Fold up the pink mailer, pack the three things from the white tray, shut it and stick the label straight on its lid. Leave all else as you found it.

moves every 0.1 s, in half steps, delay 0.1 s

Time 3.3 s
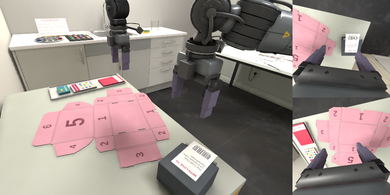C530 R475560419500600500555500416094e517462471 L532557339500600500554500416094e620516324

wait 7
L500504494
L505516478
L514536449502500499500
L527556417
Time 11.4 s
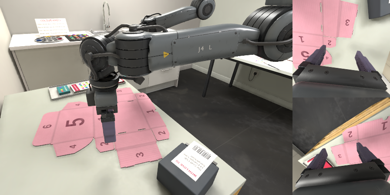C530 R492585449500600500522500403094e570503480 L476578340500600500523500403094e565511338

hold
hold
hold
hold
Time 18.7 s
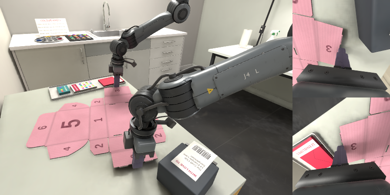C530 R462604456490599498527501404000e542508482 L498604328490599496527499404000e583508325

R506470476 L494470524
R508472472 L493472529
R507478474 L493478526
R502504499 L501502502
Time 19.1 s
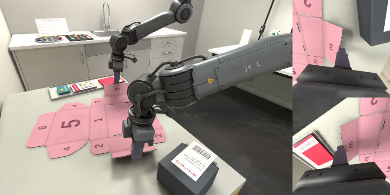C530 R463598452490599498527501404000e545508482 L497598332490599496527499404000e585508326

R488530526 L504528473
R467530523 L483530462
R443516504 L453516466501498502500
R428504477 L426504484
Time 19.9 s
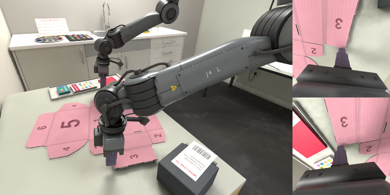C530 R444602444490599497527500404000e527508474 L477602329490599497527500404000e566509327

R482502447 L457502536
R490500469 L477500519
L492500506
hold
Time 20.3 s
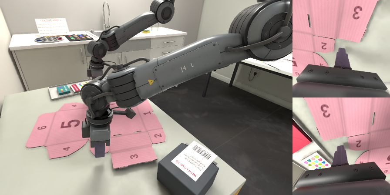C530 R441603435490599497527500404000e520508468 L469603335490599497527500404000e556509330

hold
R501524492 L496522508
R503542482 L493542516
R503530482 L493532516
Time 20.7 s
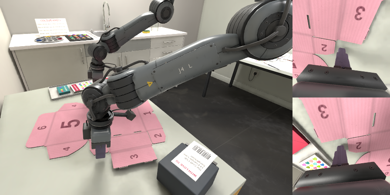C530 R441607434490600497527500404000e519507467 L469606336490599497527500404000e554509331

R501512486 L496512514
R504504489 L499502514
R504502486 L497502513
hold
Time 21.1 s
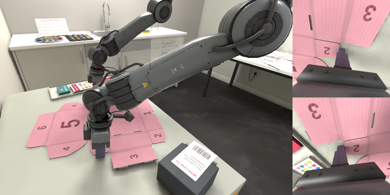C530 R442609431490599498527500404000e516507465 L467609339490599497527500404000e551508332

R504500492 L500500506
R504498492 L500498506
R504494492 L500494506
R504488492 L500486506
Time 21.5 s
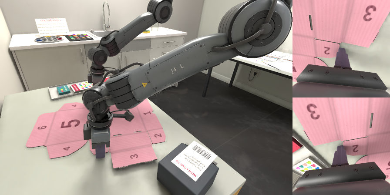C530 R442609431490599498527501404000e517507465 L468609339490599496528499404000e550508332

R504482492 L499480508
R504474489 L497474513
R504468486 L494468515
R506466479 L494466521
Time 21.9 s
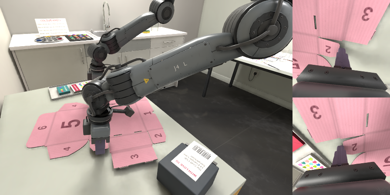C530 R442604430490599498527501404000e519508466 L468604340490599496527499404000e553509332

R505470478 L494470521
R500498500 L500496500
R494528524 L506526476
R493542526 L508542475
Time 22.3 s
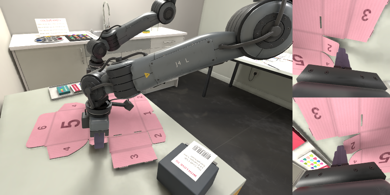C530 R442600428490599498527501404000e521508466 L467600341490599497527499404000e555509332

R497542513 L503542487
R500526497 L498528504
R504506489 L496506511
R503484487 L497484513
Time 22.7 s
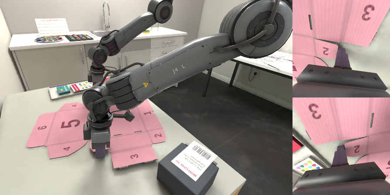C530 R442608431490599497527500404000e517507465 L468608339490599497527500404000e551508332

R504468489 L499468511
R506458482 L497458518
R508456472 L493456526
R509462467 L490462532
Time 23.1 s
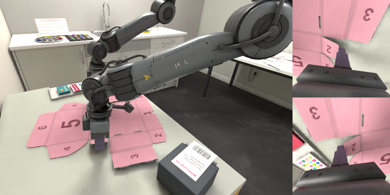C530 R443601428490599497527500404000e521508465 L467601342490599497527500404000e554509333

R510470463 L488470536
R510478463 L490478537
R509488461 L488488539
R511500457 L488500544
